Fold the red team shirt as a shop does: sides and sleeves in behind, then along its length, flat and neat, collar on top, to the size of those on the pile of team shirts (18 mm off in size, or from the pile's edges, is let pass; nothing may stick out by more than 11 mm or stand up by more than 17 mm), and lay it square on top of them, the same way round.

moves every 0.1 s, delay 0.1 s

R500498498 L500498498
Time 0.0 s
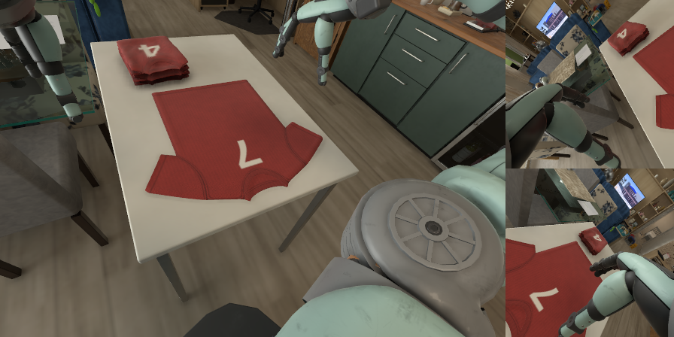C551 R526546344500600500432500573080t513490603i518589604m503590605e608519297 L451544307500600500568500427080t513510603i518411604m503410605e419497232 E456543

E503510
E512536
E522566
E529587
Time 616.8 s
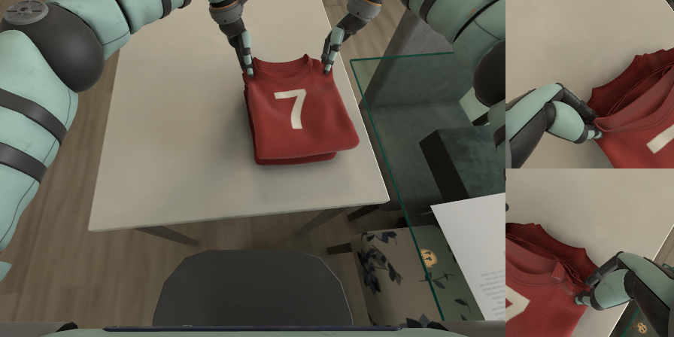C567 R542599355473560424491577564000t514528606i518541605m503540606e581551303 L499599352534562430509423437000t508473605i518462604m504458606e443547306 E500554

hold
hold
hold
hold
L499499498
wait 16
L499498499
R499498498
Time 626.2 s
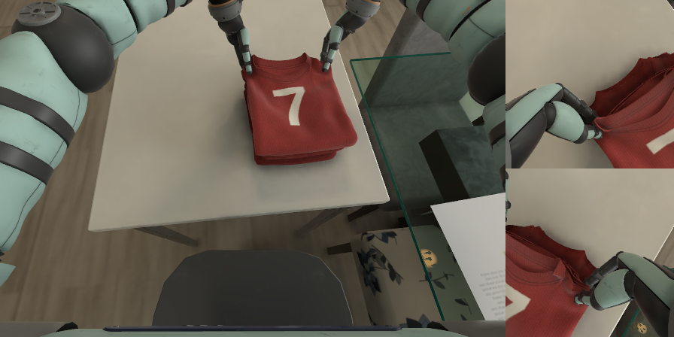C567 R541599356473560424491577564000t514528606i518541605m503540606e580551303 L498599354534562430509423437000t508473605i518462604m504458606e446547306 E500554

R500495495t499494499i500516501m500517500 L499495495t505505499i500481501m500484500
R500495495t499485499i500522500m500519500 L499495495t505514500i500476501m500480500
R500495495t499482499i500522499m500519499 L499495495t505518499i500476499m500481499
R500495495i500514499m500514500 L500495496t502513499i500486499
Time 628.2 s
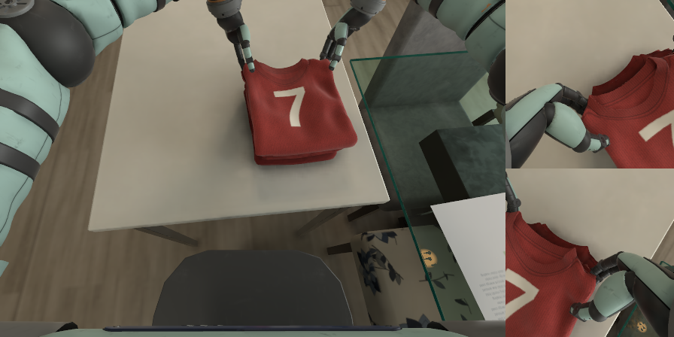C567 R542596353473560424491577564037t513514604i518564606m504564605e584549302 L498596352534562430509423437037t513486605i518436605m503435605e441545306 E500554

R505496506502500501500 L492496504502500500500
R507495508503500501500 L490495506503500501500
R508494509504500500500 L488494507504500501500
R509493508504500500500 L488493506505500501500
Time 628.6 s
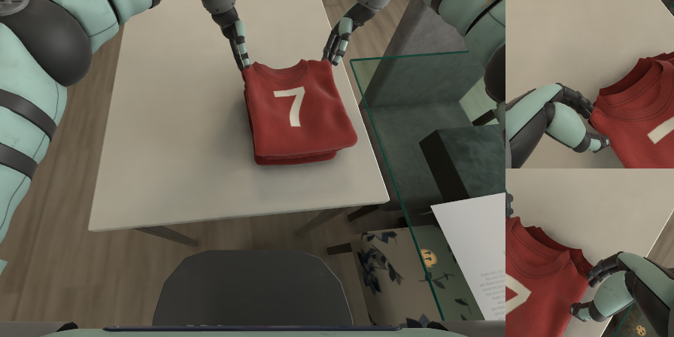C567 R544595357472561426490575566037t513514604i518564606m504564605e583549302 L495595354534565431510425434037t513486605i518436605m503435605e441545306 E500554

R509492506505500501500 L488492504505500500500
R510491505507500501500 L487491503506500501500
R510490504507500501500 L488490502507500501500
R509489503507500501500 L489489501507500501500
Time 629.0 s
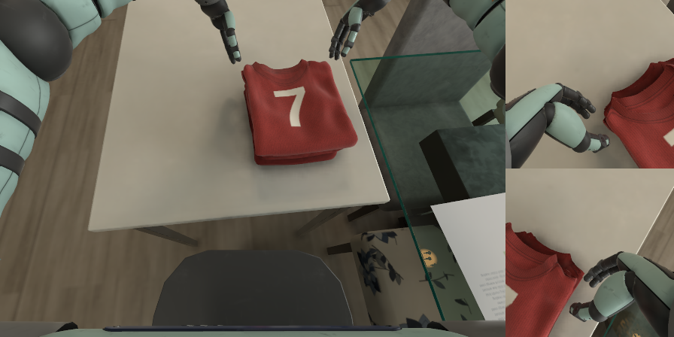C567 R549592361471568432489568573037t513514604i518564606m504564605e585547302 L489592358533571438511432427037t513486605i518436605m503435605e433542305 E500554

R508488502508500501500 L490488501507500501500
R506487501508500501500 L492487500507500501500
R503486499507500501500 L495487498507500501500
R502486497506500501500 L497486496507500501500
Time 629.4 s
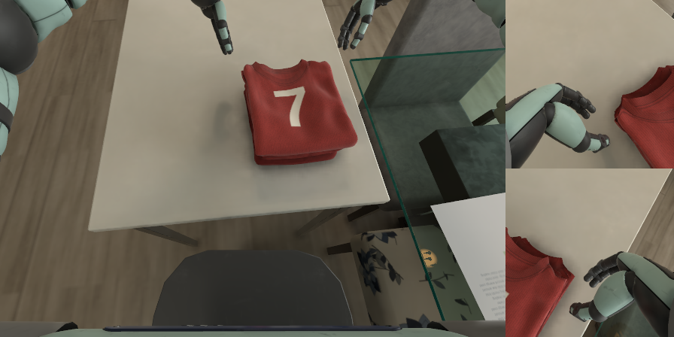C567 R552588363470574439488560579037t513514604i518564606m504564605e590546300 L486588359532577445512439421037t513486605i518436605m503435605e428539305 E500554

R502485495506500501500 L498485495506500501500
R501485494506500501500 L499485494505500500500
R500485493505500501500 L500485493505501500500
R500487493504500501500 L499487493504500501500
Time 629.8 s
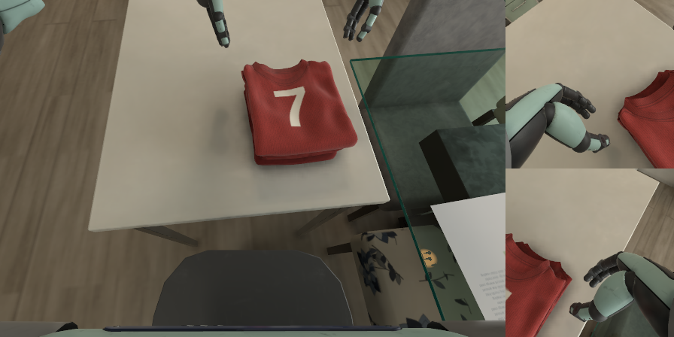C567 R553582362469579447487552584037t513514604i518564606m504564605e597544296 L485582358531583453512447416037t513486605i518436605m503435605e423535303 E500554

R500489493503500501500 L499489493503500501500
R500491494502500500500 L500491495503500500500
R500493496502500500500 L500494496e499496499
Le501498500
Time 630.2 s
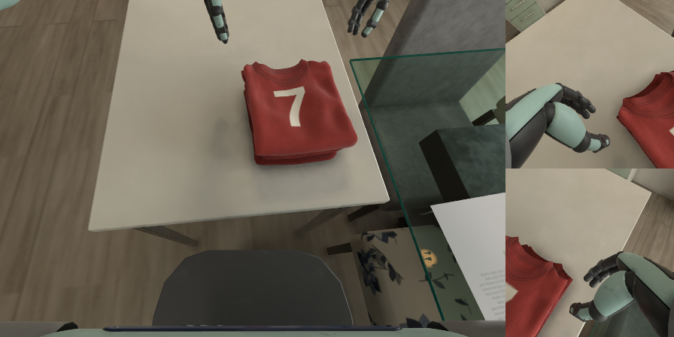C567 R553578360469582451487547587037t513514604i518564606m504564605e602542293 L485578356530586458513453413037t513486605i518436605m503435605e419532302 E500554

hold
L500498499
hold
hold
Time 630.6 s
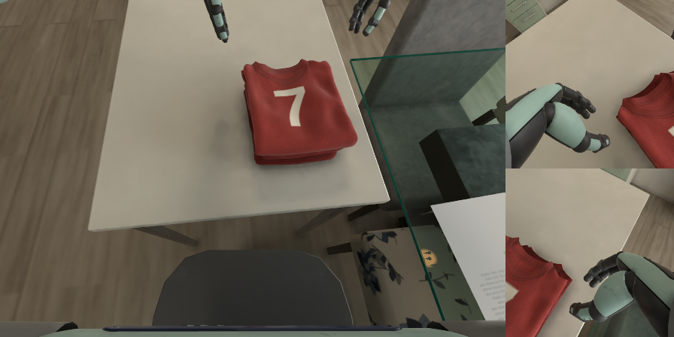C567 R554578360469582452487547587037t513514604i518564606m504564605e602542293 L486577355530586458513453413037t513486605i518436605m503435605e419531302 E500554

hold
R499498496t500495500i500506500m500506500 L500498496t500505500i500494500m500495500
R499498493t500489500i500511500m500511500 L501499493t500511500i500489500m500489500
R499499489t500484500i500516500m500516500 L502499489501500500500t500516500i500484500m500484500
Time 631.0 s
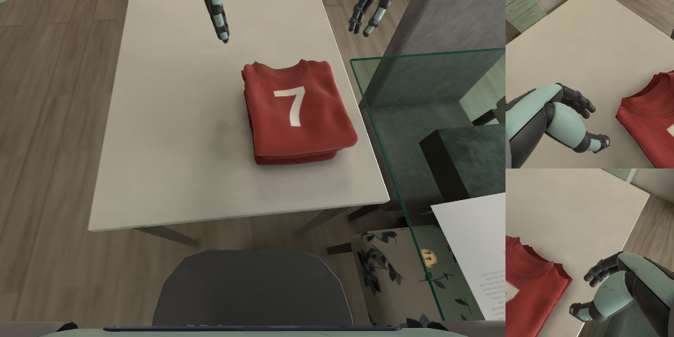C567 R553578359469582452487547587041t513512604i518567606m504567605e602542293 L486577354530586458513453413041t513488605i518433605m503433605e419531302 E500554

R500499485 L502498485
R500498481 L503498480
R500498478501500500500 L505499477
R499499477 L506499476501500500500
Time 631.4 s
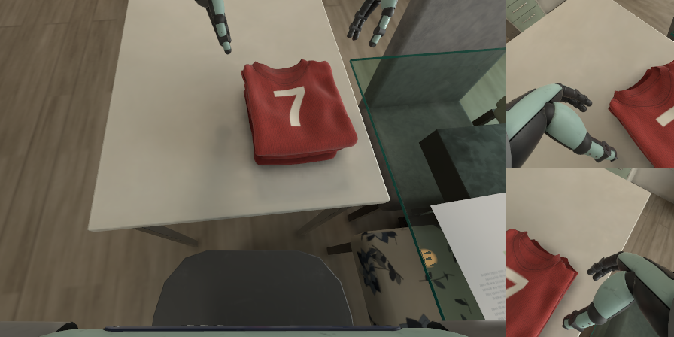C567 R553578351469582453487546588070t513498604i518581606m504581605e609542288 L488578346530586459513454412070t513502605i518419605m503419605e415530300 E500554

R499499476 L506499476
R499498476500500501500 L505499476
R500498477 L505499476500501500500
R499498477500500500500 L505499476501501501500
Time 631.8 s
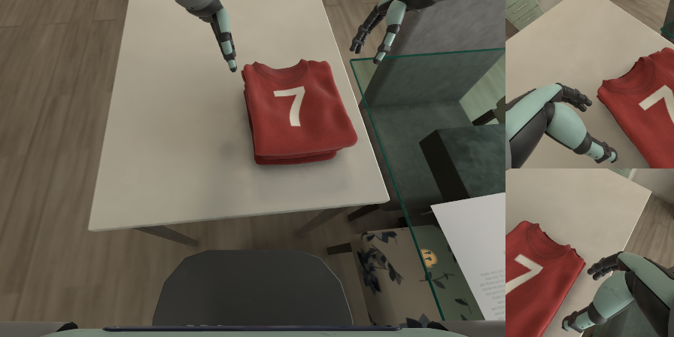C567 R553578341468583454487545588070t513498604i518581606m504581605e615540281 L491578336530587460512455411070t513502605i518419605m503419605e413527299 E500554

R499499477 L505499477
R499499480501500500500 L504498479500500500500
R500499485 L503498483
R500498489 L502499488500500500500
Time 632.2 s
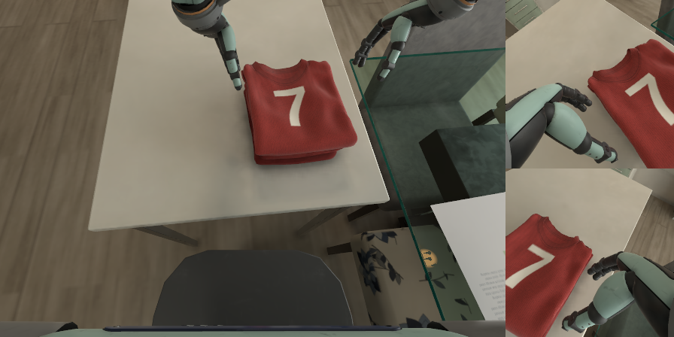C567 R553578333468583455488544589070t513498604i518581606m504581605e620539276 L493578328529587461513456411070t513502605i518419605m503419605e412525298 E500554

R499498492 L501499492
hold
L500498498
hold
hold
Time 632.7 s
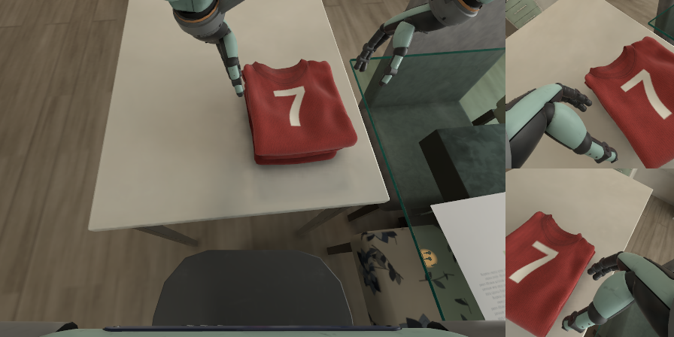C567 R553578331468583454487544589070t513498604i518581606m504581605e620539275 L493578326529588461513456411070t513502605i518419605m503419605e412525298 E500554

hold
hold
hold
L500499500
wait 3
R498498498501500500500t500495500i500506500m500506500 L500498498501500500500t500506499i500494500m500494500
R496498497502499500500t500492499i500508499m500509500 L501499497502500500500t500508499i500492499m500491500
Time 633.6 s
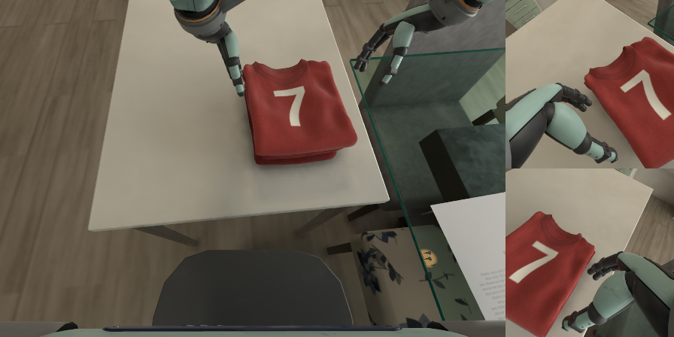C567 R553578331468583454487544589070t513498604i518581606m504581605e620539275 L493578326529588461513456411071t513502605i518419605m503419605e412525298 E500554

R494499495504498499500i500507499 L504499495504500501500i500493499
R493500494506498499500 L506499494505500501500
R492500492507497498500 L507501493506499502500
R490501491508497498500 L508503492508499503500
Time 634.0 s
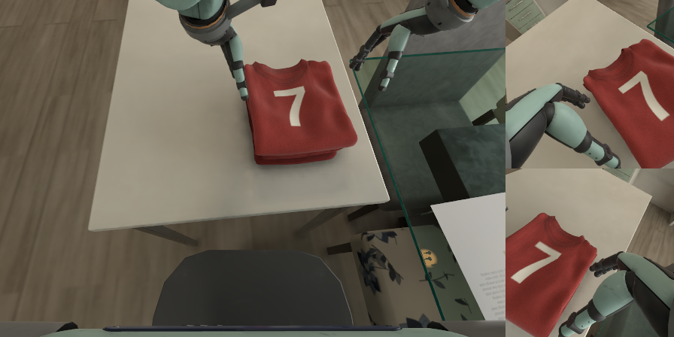C567 R551579329470587460485538591080t513490603i518588605m504589606e621539274 L496578324527590467513462408080t513510603i518411604m503410605e414523299 E500554

R489503491509496498500 L509503491509500503500
R490504492510496498500 L509504492509500502500
R490506492510496498500 L508506492509499502500
R491507492510496498500 L507507492509499503500
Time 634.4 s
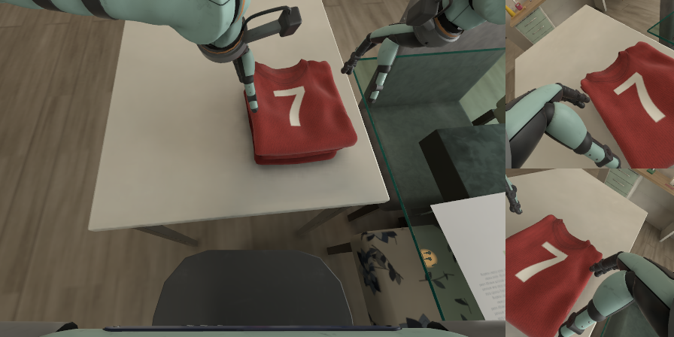C567 R547580327475592469482527595080t513490603i518588605m504590605e622540273 L499581322524594478515474405080t513510603i518411604m503410605e418522300 E500554

R492507492510496498500 L507508493509500503500
R492508493510496498500 L506509494509500503500
R493509494509496498500 L504509494508500502500
R493510495508497498500 L504510495507500502500
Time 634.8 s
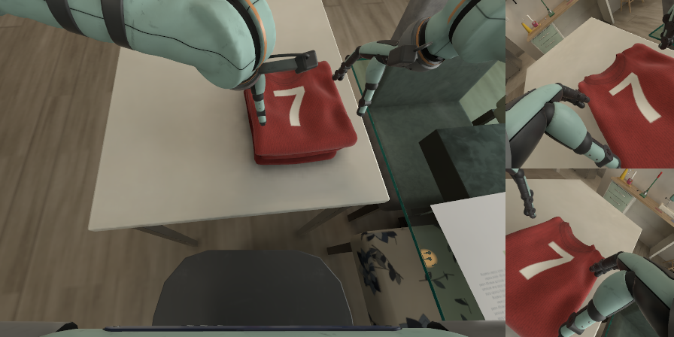C567 R544585324480597484476511596080t513490603i518588605m504590605e623543271 L503585320519598492517489402080t513510603i518411604m503410605e426522302 E500554

R494511496507498498500 L503512496506500502500
R495513496505498499500 L502513496505500501500
R496512496504499499500 L501512497503500500500
R497510497503500499500 L501509498502500500500
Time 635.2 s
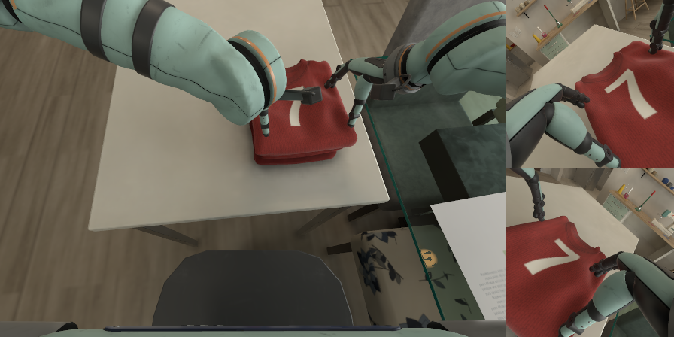C567 R542591323482598492472503596080t513490603i518588605m504590605e623547271 L504591319517598501517498401080t513510603i518411604m503410605e430524304 E500554

R498507498502500499500 L500507498502500500500
R498504498502499500500 L499504498
R498501499 L499501498501500500500
R499499499500500500500
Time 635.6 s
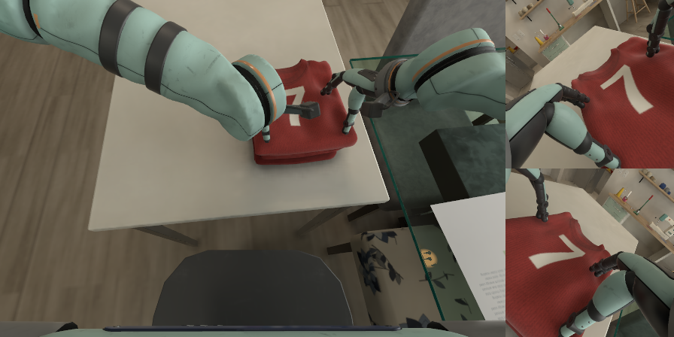C567 R541594322483598495472499596080t513490603i518588605m504590605e623549271 L504594318517598503517500401080t513510603i518411604m503410605e431526304 E500554

hold
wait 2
R499499499
R499500499 L499500499
R499502499 L499502499
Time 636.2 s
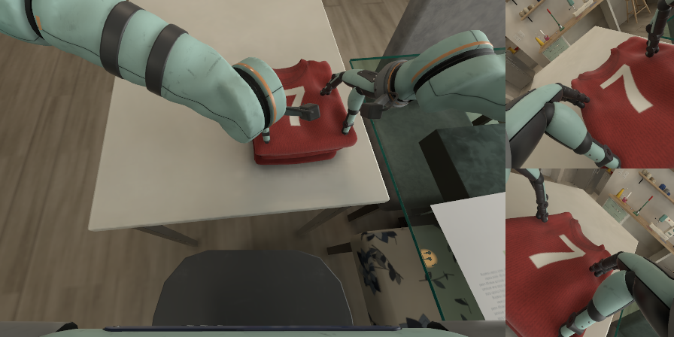C567 R541595323483598495472500596080t513490603i518588605m504590605e623550271 L504595318517598503517500401080t513510603i518411604m503410605e432526304 E500554

R499502499 L499503499
R499501499
R499501499 L500500499
R499501499 L500501499
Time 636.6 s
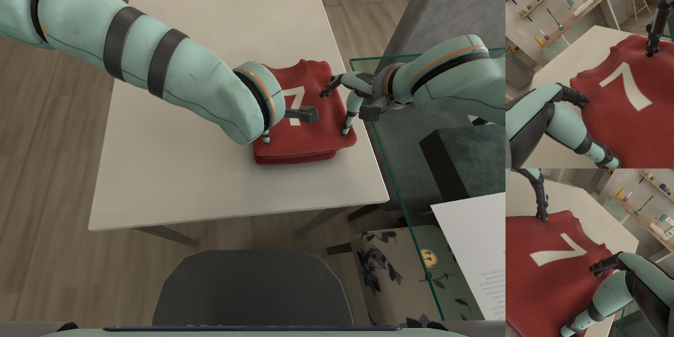C567 R541596323483598495472500596080t513490603i518588605m504590605e623551271 L504596318517598503517500401080t513510603i518411604m503410605e432527304 E500554

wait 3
L499499499
R499499499
L499500499
hold
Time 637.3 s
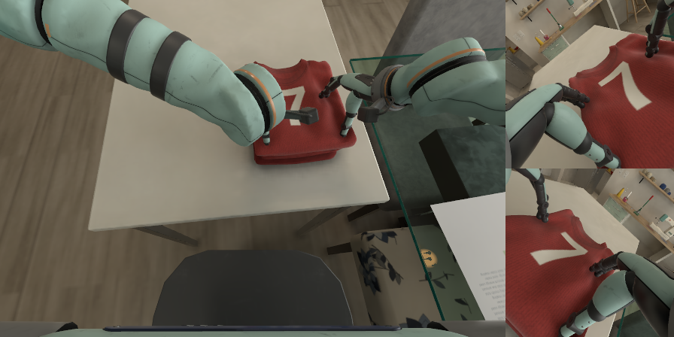C567 R541597323483598495472500596080t513490603i518588605m504590605e623551271 L505597318517598503517500401080t513510603i518411604m503410605e432528305 E500554

R499499499
hold
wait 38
R500500499 L499499499
R500501499 L499500499
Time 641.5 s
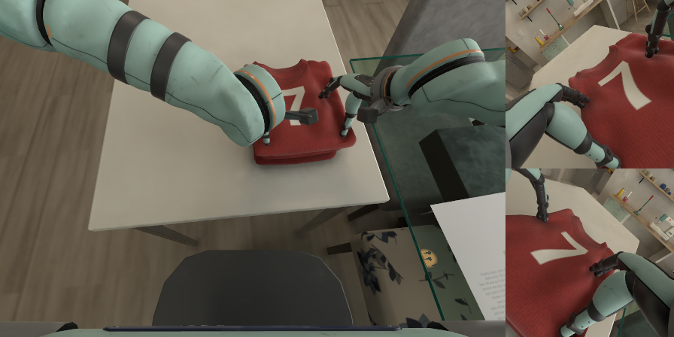C567 R541597323483598495472500596080t513490603i518588605m504590605e623551271 L504597318517598503517500401080t513510603i518411604m503410605e432528305 E500554

R499501499 L499502499
R499501499 L499502499
R499502499 L499501499
R499502499 L499501499
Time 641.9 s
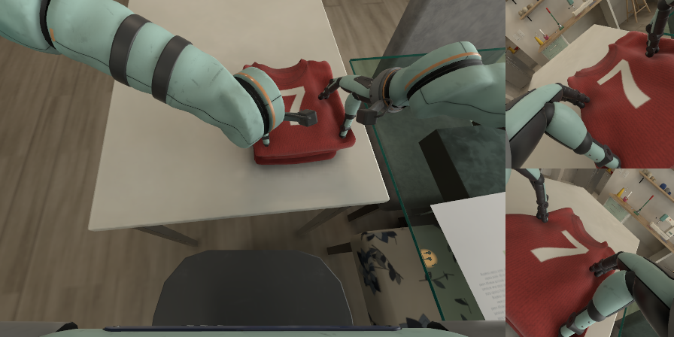C567 R541598323483598495472500596080t513490603i518588605m504590605e623552271 L504598318517598503517500401080t513510603i518411604m503410605e432529305 E500554

R499501499 L499502499
R499501499 L499502499
R499501499t500499500
Lm500501500
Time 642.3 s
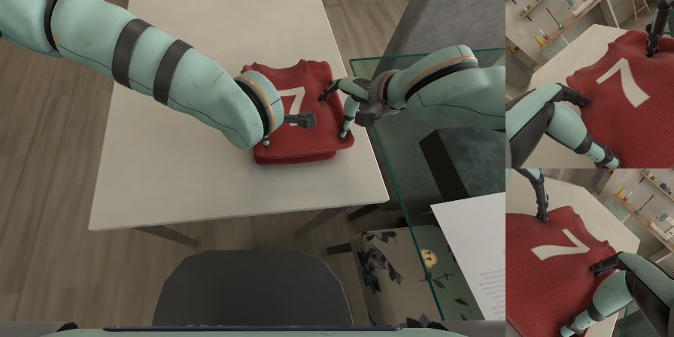C567 R541599323483598495472500596080t513490603i518588605m504590605e623553271 L504599319517598503517500401080t513510603i518411604m504410605e432530305 E500554

Ri500502500 Lt500501500
Ri500502499
Rm499500500
Rt499500500
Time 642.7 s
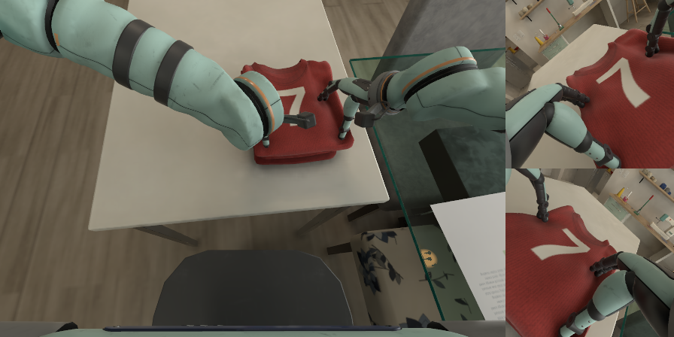C567 R541599323483598495472500596080t513489603i518589604m504590605e623553271 L504599319517598503517500401080t513511603i518411604m504410605e432530305 E500554

Ri500501500
hold
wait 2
R499496499 L500496499
R499491499 L500491499m499501501
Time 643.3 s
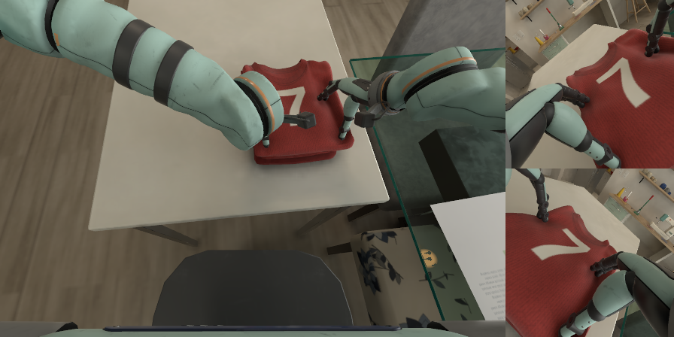C567 R541599323483598495472500596080t513489603i518590604m503590605e623552271 L504599319517598503517500401080t513511603i518411604m504410605e432529305 E500554

R499488499i500499500 L499488499
R499485499 L499486498m500501500
R499483499 L499483498m500500499
R499483499m501500500 L499483499
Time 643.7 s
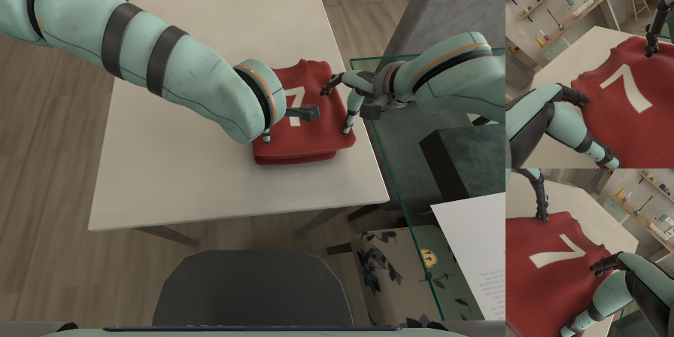C567 R541594323483598495472500596080t512489603i518589604m503590605e623550271 L505594318517598503517500401080t513511603i518411604m503411606e432526304 E500554

R500488500499500500500 L499488501499500500500m500499500
R500493502498501500500 L498493502498500499500
R501494504496502500500 L497494504496500498500
R501493505494503500500 L496493505494500498500
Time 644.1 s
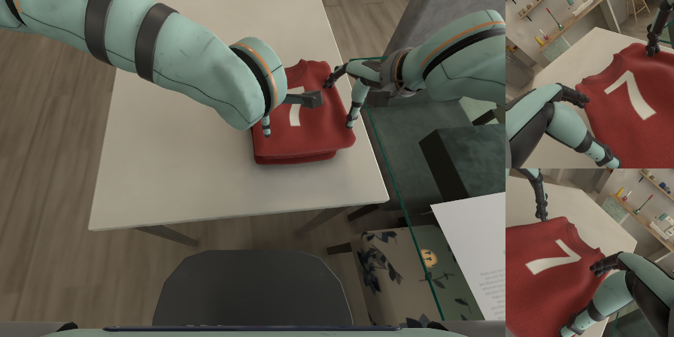C567 R541590323483598493473502596080t512489603i518589604m504590605e623547271 L504590319518598501517498401080t513511603i518411604m503410605e430523303 E500554

R502492506493503501500 L496492506494500498500
R502491507492503501500 L496492507494500497500
R502491507492504501500 L496491507493500497500
R502491507493504500500 L495491507493500497500
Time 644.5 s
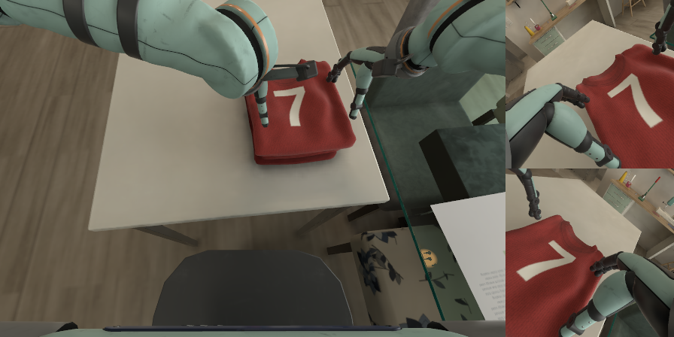C567 R543587326481597483478513597080t512489603i518589604m504590605e621544273 L503587322522597491517487402080t513511603i518411604m503410605e425524302 E500554

R502491506493503500500 L496491507494500497500
R502492505494503501500 L496492505494500498500
R501494504496502501500 L497494504495500498500
R500495502497501500500 L498496502
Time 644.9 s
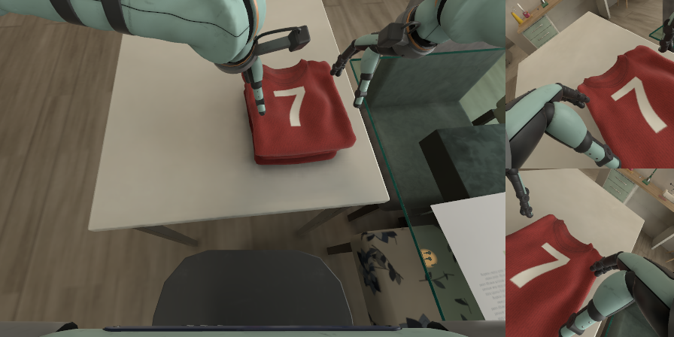C567 R544584329479594474482523596080t512489603i518589604m504590605e619542276 L502584325526595481516476404080t513511603i518411604m503410605e421524301 E500554

R500497500 L499497500
L499498499500500500500
R499498499 L499498499
hold
hold
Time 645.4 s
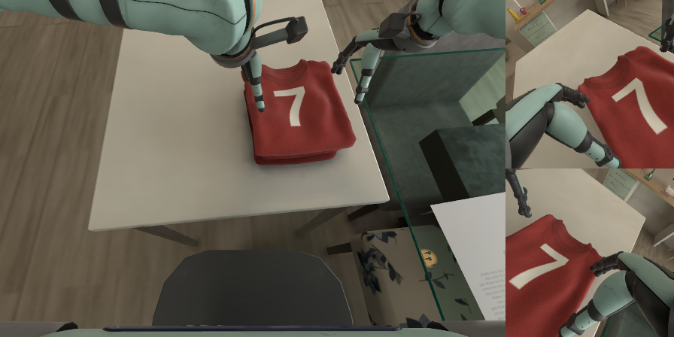C567 R544583329479594472483524595080t512489603i518589604m504590605e619542277 L501583325526595480516476404080t513511603i518411604m503410605e420524301 E500554

R499498501501501500500 L498498499
R498498503 L498497498499500500500
R496499505502502499500 L496495497498500499500
R495499508503504498500 L495494497498500499500
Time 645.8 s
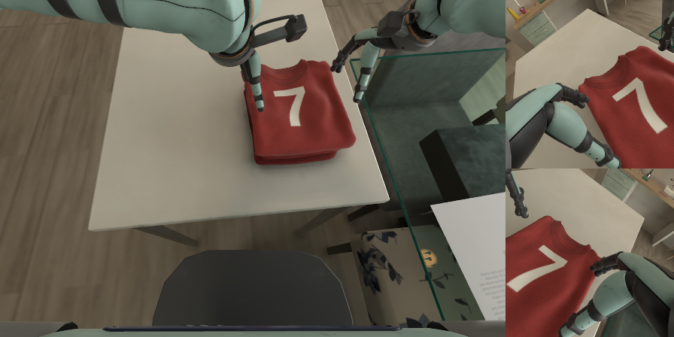C567 R543583331479594474485523596080t512489603i518589604m504590605e618542278 L501582325526594479516474405080t513511603i518411604m503410605e419523301 E500554

R494499510504505498500 L493493496498500499500
R493501511505505498500 L492491495497500499500
R493502511506506498500 L491490495497501499500
R494502511507506498500 L491490495497501500500
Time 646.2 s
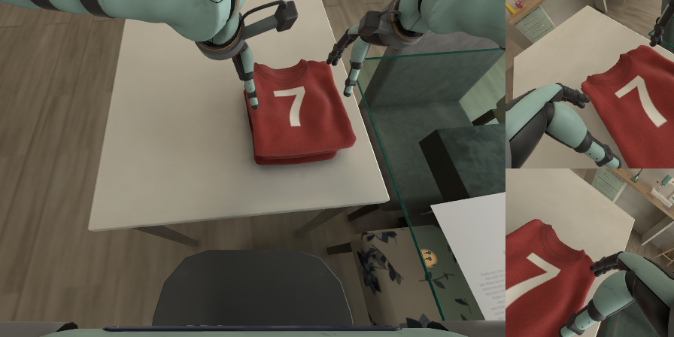C567 R541584337480596482493517598080t512489603i518589604m504590605e615543282 L498579323527593475515470406080t513511603i518411604m503410605e416522299 E500554

R494503510506506498500 L491490496496500500500
R495505509506506498500 L491489495496500499500
R496505507506506498500 L491489495497500499500
R495506505506506498500 L491490495497501499500
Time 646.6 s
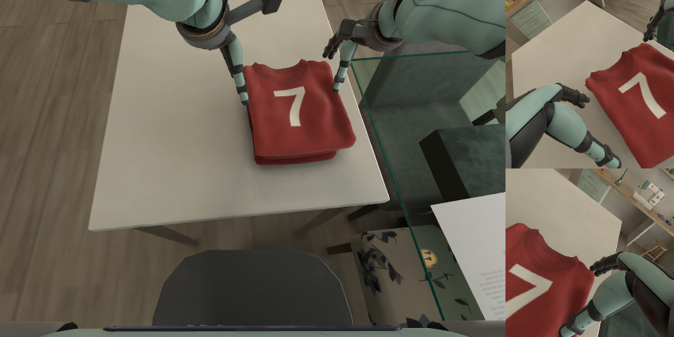C567 R539587341481598492502508600080t512489603i518589604m504590605e612545285 L494575321528591470514465407080t513511603i518411604m503410605e412520297 E500554

R496507504506505498500 L492490495497501499500
R497508503504504499500 L492491495497500499500
R497510502503503499500 L493492496497500499500
R498510501502502499500 L495493497497500500500
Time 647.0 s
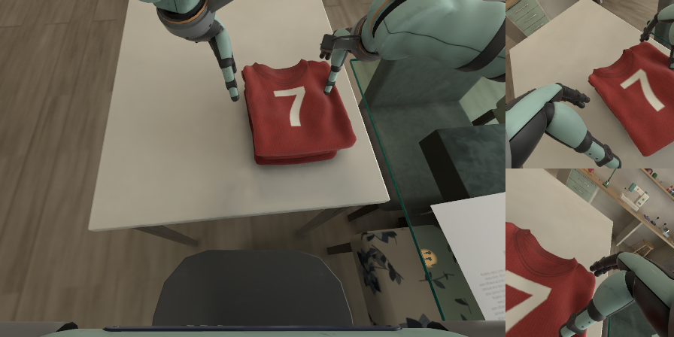C567 R538591344483599500509501600080t512489603i518589604m504590605e610549287 L491572320530589466513461409080t513511603i518411604m503410605e408519294 E500554

R499507499501501499500 L496495498
R500504499501501499500 L497497498499500500500
R500502499
hold
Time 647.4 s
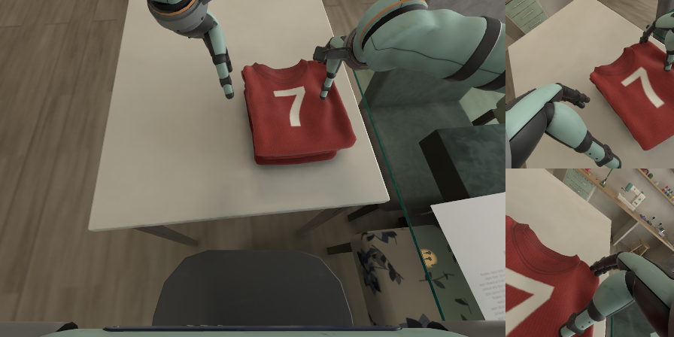C567 R538594344484599502510500599080t512489603i518589604m504590605e610550287 L490571319530589464513459410080t513511603i518411604m503410605e407518294 E500554

L500498499
hold
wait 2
R499500499
R499502499
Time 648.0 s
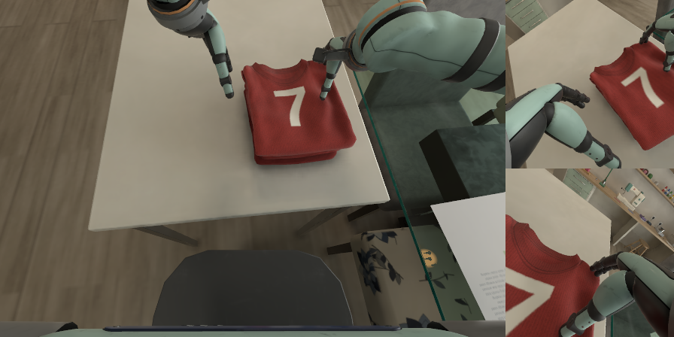C567 R537595344484599502510500599080t512489603i518589604m504590605e610551287 L490570319530589464513459410080t513511603i518411604m503410605e407518294 E500554

R500503499
R500504499
R500504499
R500503499
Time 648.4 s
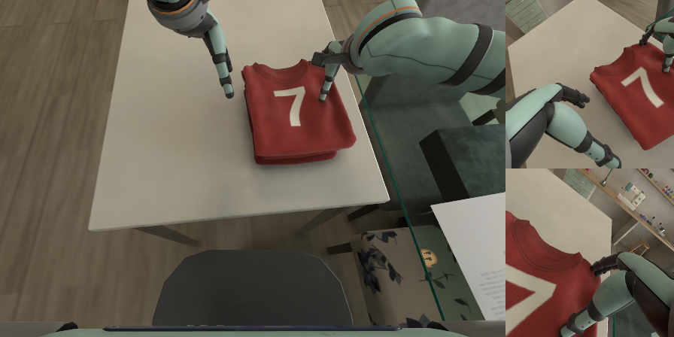C567 R538597344485599502510500599080t512489603i518589604m504590605e610552287 L490570319530589464513459410080t513511603i518411604m503410605e407518294 E500554

R499503499
R499504499
R499504499
R500503499t501500500
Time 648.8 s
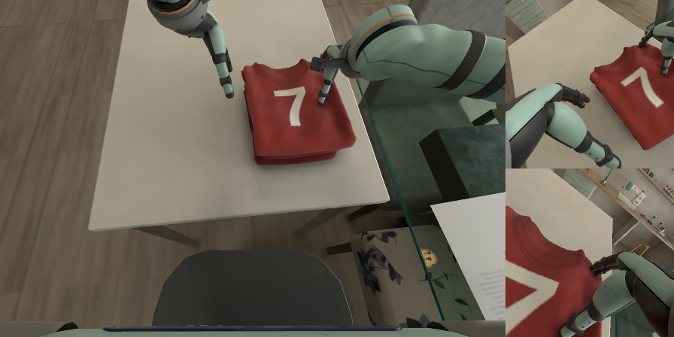C567 R537599344485599501510500599080t512489603i518589604m504590605e609553287 L490570319530589464513459410080t513511603i518411604m503410605e407518294 E500554

Rt501501500
Rm499499500
hold
hold
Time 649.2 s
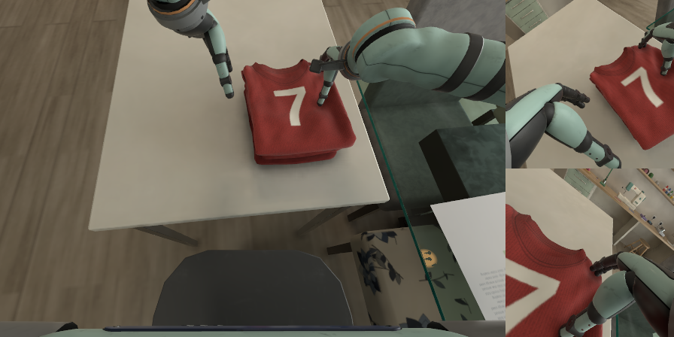C567 R538599344485599502510500599080t513489603i518589604m503590605e609554287 L490570320530589464513459410080t513511603i518411604m503410605e407518294 E500554

R499500499
Rt500502501
hold
hold
hold
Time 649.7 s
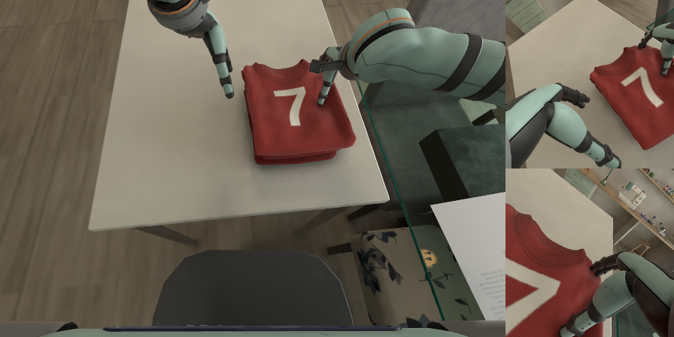C567 R537599344484599501510500599080t512489603i518589604m503590605e609554287 L490570319530589464513459410080t513511603i518411604m503410605e407518294 E500554

R500496499t501502500
R500491499
R500488499t501502500
R499485499
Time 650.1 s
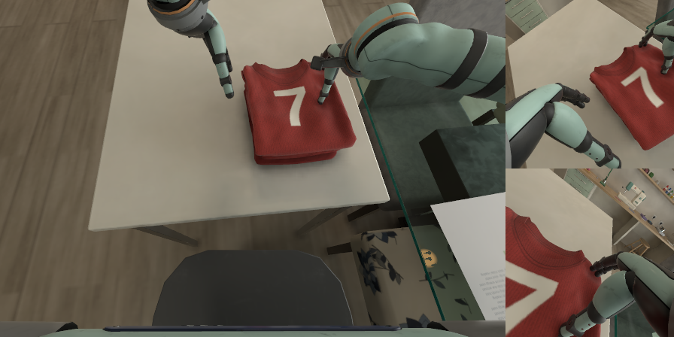C567 R538597344484599501510500599080t513491603i518589604m503589605e610552287 L490570319530589464513459410080t513511603i518411604m503410605e407518294 E500554

R499483498t500499500
R500483498
R501487498499499500500
R502492497498499501500
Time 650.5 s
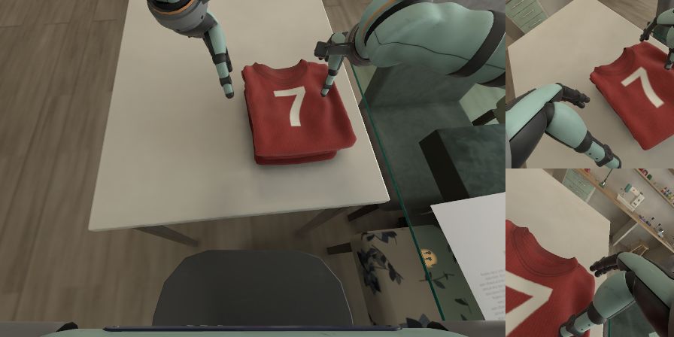C567 R538591344484599501510500599080t513490603i518589604m503589605e610549287 L490570319530589464513459410080t513511603i518411604m503410605e407518294 E500554

R504493495497499501500
R505492492496498501500
R507489490494497502500
R508487488493496502500
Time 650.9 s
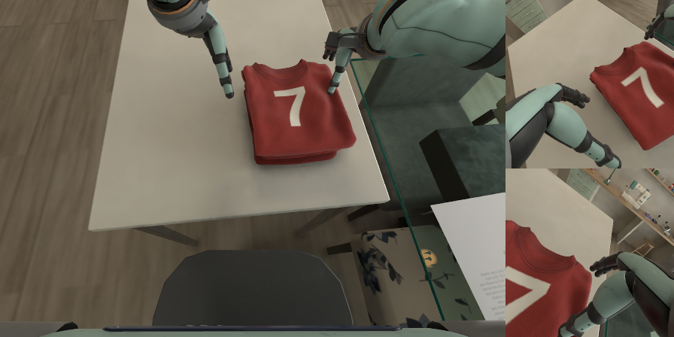C567 R540588340482598494507507600080t513490603i518589604m503589605e613546284 L490570319530589464513459410080t513511603i518411604m503410605e407518294 E500554

R509486487492496502500
R509486487491496502500
R509485487491495502500
R510485487491495502500
